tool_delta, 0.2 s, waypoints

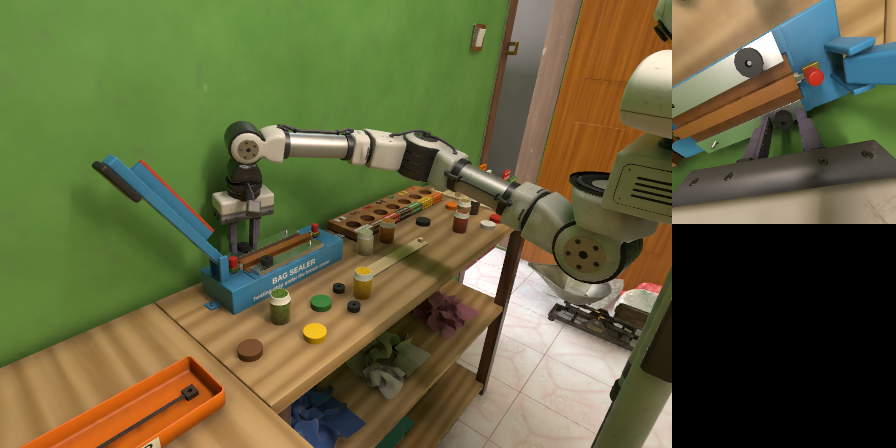R -179 411 768, -9 99 10, -81 -1 -58, 34. Base. Camera 495, 2 42 91, 100 -4 0

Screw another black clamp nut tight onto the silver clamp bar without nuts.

R500500499499500443500 B500500500
